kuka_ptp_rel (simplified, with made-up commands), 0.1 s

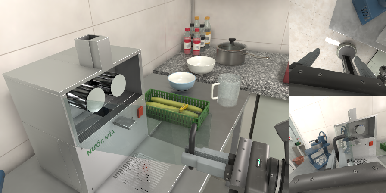R joints -18 1 -54 132 53 -7 -32, 406 -98 254, 100 -4 0, -4 -100 -1, 9. L joints 143 44 -132 115 -75 32 152, 453 358 432, 0 0 -100, 0 -100 0, 110. Torso joints 879. Camera 333 199 548, 40 -78 -49, -90 -42 -7

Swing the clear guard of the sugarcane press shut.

R: PTP_REL {A1 0.32, A2 3.16, A3 1.50, A4 2.25, A5 -0.47, A6 -2.94, A7 1.73}
R: GRIP(7.2)
L: PTP_REL {A1 -0.09, A2 -0.23, A3 0.10, A4 -0.04, A5 0.05, A6 0.05, A7 0.18}
